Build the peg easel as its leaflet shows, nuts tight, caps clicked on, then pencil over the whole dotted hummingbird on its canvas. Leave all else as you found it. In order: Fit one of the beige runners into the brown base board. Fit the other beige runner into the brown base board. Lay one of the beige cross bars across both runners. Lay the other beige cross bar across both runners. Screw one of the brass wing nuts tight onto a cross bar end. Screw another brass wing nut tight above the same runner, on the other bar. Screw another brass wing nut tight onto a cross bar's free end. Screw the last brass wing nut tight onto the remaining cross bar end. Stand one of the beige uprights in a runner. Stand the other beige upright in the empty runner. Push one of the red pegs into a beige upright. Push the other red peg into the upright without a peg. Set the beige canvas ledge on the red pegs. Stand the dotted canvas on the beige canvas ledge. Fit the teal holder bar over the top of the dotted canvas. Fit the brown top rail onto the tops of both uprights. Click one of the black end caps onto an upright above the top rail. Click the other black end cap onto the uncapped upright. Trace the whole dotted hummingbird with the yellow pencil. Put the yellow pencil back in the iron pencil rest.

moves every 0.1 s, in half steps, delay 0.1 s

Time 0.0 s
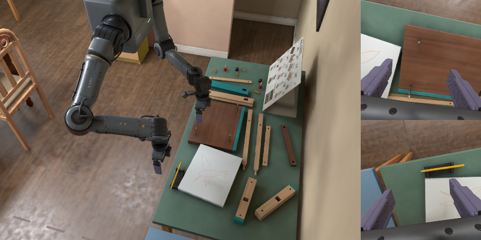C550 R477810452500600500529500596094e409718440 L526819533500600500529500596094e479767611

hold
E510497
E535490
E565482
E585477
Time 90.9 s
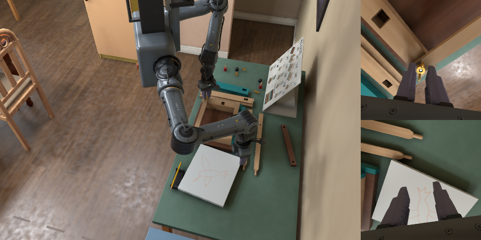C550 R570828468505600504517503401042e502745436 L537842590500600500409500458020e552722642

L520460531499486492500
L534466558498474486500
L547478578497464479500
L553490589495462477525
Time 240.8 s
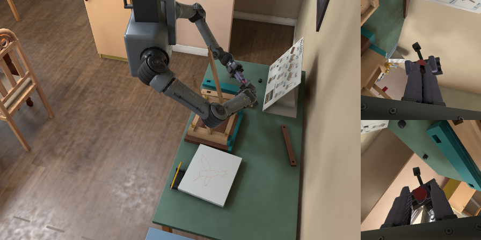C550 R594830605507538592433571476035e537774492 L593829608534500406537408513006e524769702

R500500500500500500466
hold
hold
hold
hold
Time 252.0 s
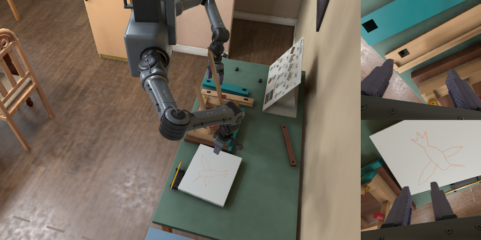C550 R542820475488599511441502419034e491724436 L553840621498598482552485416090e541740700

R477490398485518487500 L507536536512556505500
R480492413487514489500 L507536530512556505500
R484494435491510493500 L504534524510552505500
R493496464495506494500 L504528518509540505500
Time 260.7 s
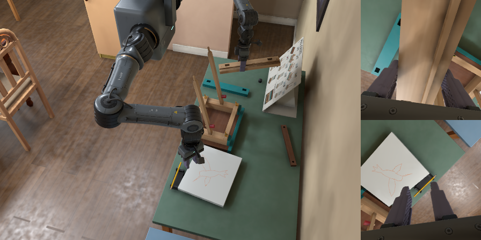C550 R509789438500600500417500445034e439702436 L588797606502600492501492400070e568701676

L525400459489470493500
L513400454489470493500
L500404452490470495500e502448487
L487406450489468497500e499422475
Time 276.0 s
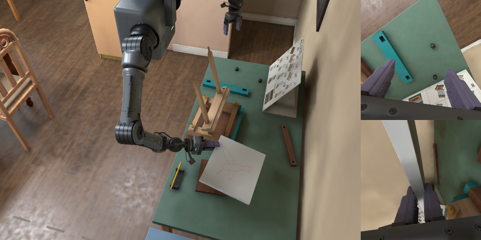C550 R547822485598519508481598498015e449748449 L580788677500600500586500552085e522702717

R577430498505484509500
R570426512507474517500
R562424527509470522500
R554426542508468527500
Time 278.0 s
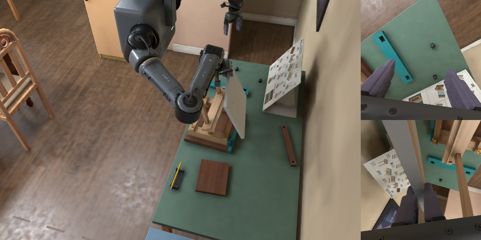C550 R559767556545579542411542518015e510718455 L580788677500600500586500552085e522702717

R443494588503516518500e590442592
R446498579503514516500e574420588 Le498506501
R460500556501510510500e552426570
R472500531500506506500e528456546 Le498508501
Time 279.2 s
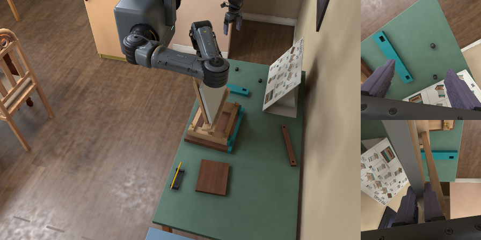C550 R543766579538584539409526533015e533701481 L580788677500600500586500552085e522702717

R502500499
hold
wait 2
R498502499499502502500
R496506499
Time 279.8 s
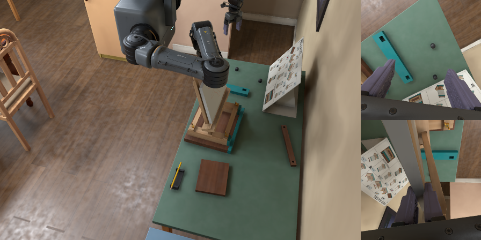C550 R544766579538584539409526533015e533701481 L580788677500600500586500552085e522702717

R494512502499502502500
R492516502501502502500
R494518502
R498518499
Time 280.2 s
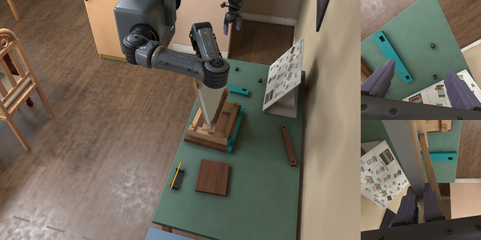C550 R542768580537584539409524535015e533703481 L580788677500600500586500552085e522702717

R502516499499502502500
R502514499499502502500
R500510500
R498506499
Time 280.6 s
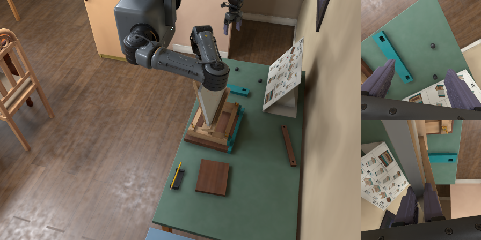C550 R543772580537584539409524534015e533706482 L580788677500600500586500552085e522702717

hold
hold
R498500501499502502500
hold
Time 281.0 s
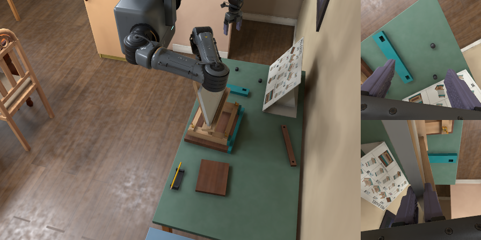C550 R542773580538584539409525534015e533707481 L580788677500600500586500552085e522702717

hold
R500502500501500502515 L496526480500490500500
R500500500 L492556459500478500491
R497492497 L489574443500474500500e551492476
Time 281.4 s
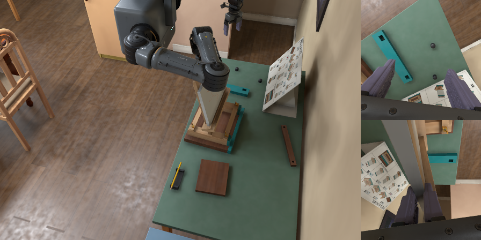C550 R542773580538584539409525534015e533707481 L580789677500600500585500553085e523702716

R493480496e498494501 L489580434500472500500e560504471
R487462491e504452499 L489584428500472500500e564514462
R485448486501502502500e499412496 L485594423500470500500e574522455
R501448456498510509500e480422468 L486594425500472500500e573524451
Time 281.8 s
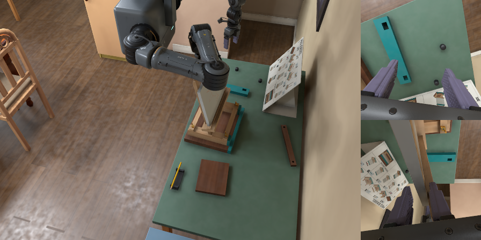C550 R541768579537584539409524534030e533702481 L578807662500600501571500570076e536702710

R517456430497516518500e460454435 L488588433499474498500
R522470408496520520500e444472419 L489588436499476498500e555550446
R518484394496524522500 L490592438498476501500e544564445
R509494389496524520500e426480420 L488596445498476501500e539564442
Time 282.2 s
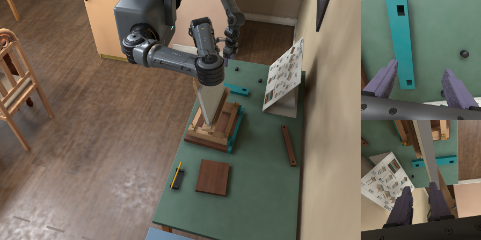C550 R543759565532589533412516544030e526689470 L575828647500600501556499583076e552710697

R502502387495522518500e419472426 L493592450499476498500
R493512387495520518500 L494580460500480500500
R488516389494520516500 L493560471500486500500
R484520390494520514500 L497532489
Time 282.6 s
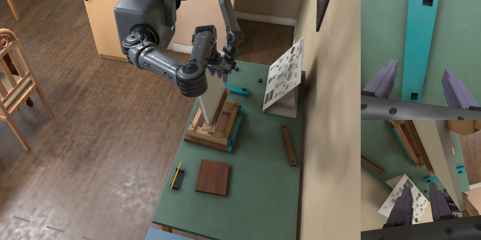C550 R543759540524594525419505558030e508686452 L573848635500600500540500592076e559723684

R478524392493518512500e416510450
R474526393493518512500e415496459
R472528393493516512500e417500466
R470528394493516511500e418514470
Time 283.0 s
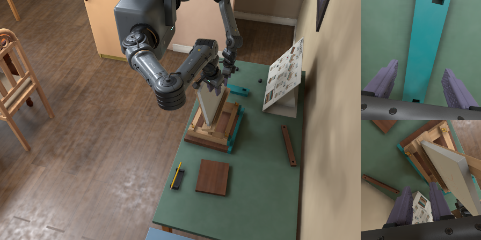C550 R539764516517597518428500569030e489688441 L573852634500600500538500593076e560726682

R467530397493516511500e419520472 L500500500
R465530398494514508500
R463532398494514508500
R463532398494514508500
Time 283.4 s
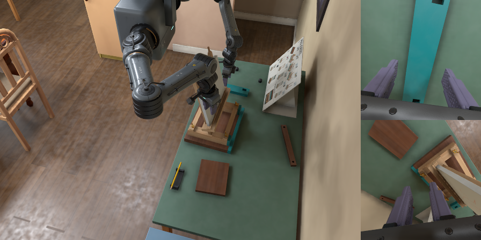C550 R532770493512599513436498577030e471692435 L573852634500600500538500593076e560726682

R461532399492514509500
R459532399492514509500
R458532400493512506500
R458532400493512506500
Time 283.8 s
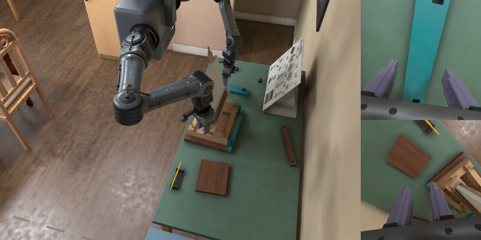C550 R523778471506600507445498583030e455698434 L573852634500600500538500593076e560726682

R456532402493512506500
R457532404493512506500
R458530408493512506500
R468524428495508504500
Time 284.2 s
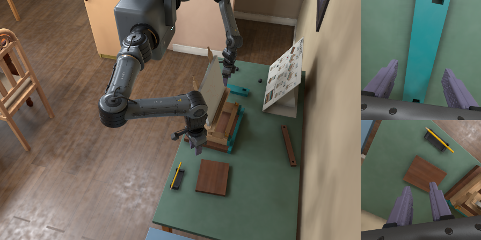C550 R515784451503600503452498588030e442701435 L573852634500600500538500593076e560726682

R480516454497506503500
R489508478
hold
hold
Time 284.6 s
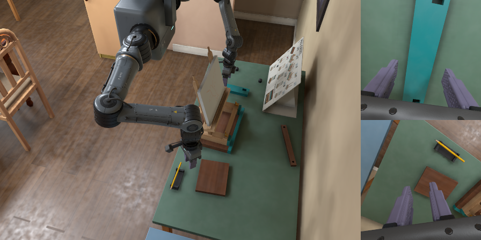C550 R508789437499600501457499590030e439701436 L573852634500600500538500593076e560726682

hold
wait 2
R500498500
hold
hold
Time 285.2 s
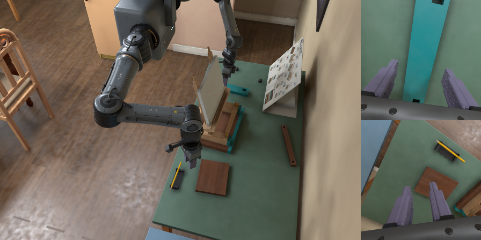C550 R508788437499600500457500590030e438701436 L573852634500600500538500593076e560726682

hold
L500510500
L500522500
L500540500500498500500
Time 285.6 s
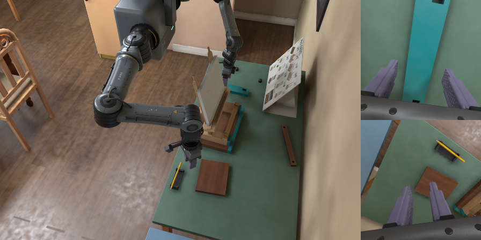C550 R508788437500600500457500590030e438701436 L573853634500600500538500593076e560727682

L502552499
L499552498
L499542498
L501528502499500498500e502514485
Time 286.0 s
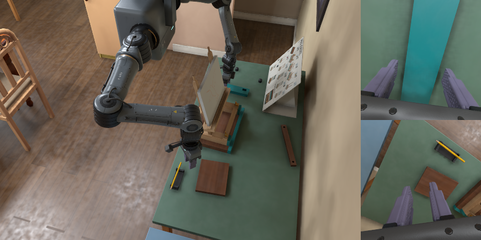C550 R508788437500600500457500590030e438701436 L573864634500600501537500593076e560733677

L500516500
hold
L500502500
L500500500500500500460
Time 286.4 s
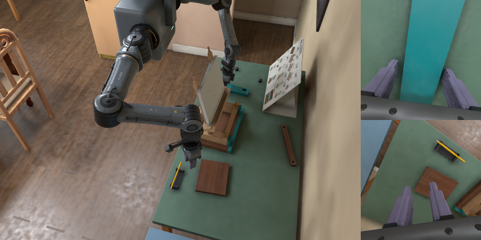C550 R508788437500600500457500590030e438701436 L573867634501600500537500593076e560735675

L500500500500500500460
L500500500500500500460
hold
L500500500500500500460
L500500500500500500460
L500500500500500500490
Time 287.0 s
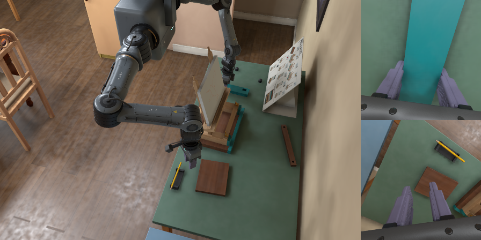C550 R508788437500600500457500590030e438701436 L573867634501600500537500593055e560736675

L500500500500500500490
L500500500500500500490
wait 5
R501498502 L500496500
R500488500e498490501 L500488500e500488500
R500476500e498476501 L500476500e500476500
R500466500e498464501 L502466499e500464500
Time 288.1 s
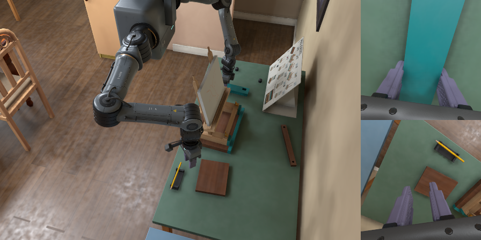C550 R508786438500600500457500590030e438701436 L573865634501600500537499593054e560735675

R500458500e498460501 L500454500e499458504
R500452500e498460501 L500448500e500452506
R501452502e498460501 L500450500e499454504
R500456500e500460500 L502456501e501458502
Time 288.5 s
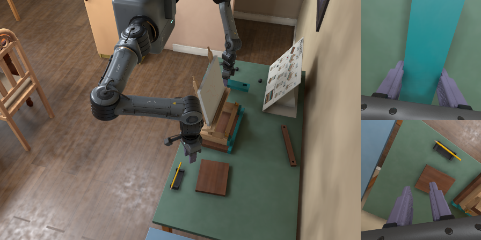C550 R508777438500600500457500590030e438692436 L573855634501600500537500593054e560726676

R500464500e500460500 L502462499e499462498
R500464500e500460500 L500462500e499462498
R502460499e500458500 L500460500e500458500
R500458500e498458501 L501458502e500458500
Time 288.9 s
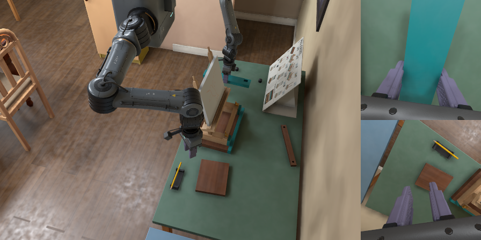C550 R508768438500600500457500590030e438684436 L573846634501600500537500593054e560717676

R500458500e498458501 L500458500e500458500
R500456500e498458501 L500456500e501456502
R500458500e498458501 L500458500e501458502
R500464500e500460500 L502460501e500460500
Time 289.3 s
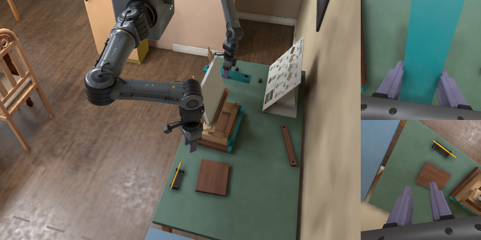C550 R508758437500600500457500590030e438674436 L573837634501600500537500593054e560707676

R500464500e500460500 L500460500e500460500
R500460500e498460501 L500460500e500460500
R500462500e498460501 L500462500e500460500
R500466500e500462500 L500464500e499462498
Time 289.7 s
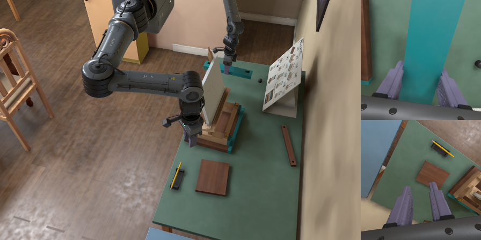C550 R508750437500600500457500590030e438665436 L573828634501600500537500593054e560698676

R500474500e502462499 L500472500e500468494
R502484499e500474500 L500484500e500480494
hold
hold
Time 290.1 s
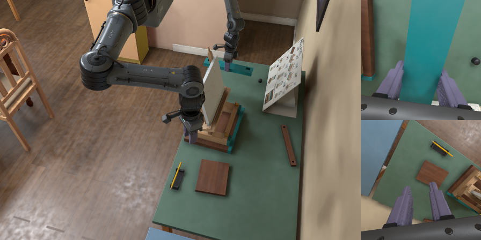C550 R508745437500600500457500590030e438658436 L573824634501600500537500593054e560692675

hold
hold
hold
L499482498
L497464497
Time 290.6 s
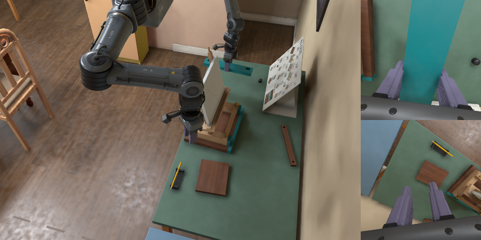C550 R508745437500600500457500590030e438658436 L573824634501600500537500593054e560692675

L493436496
L488412493499500502500
L487398491e497442540
L483394486e498442534
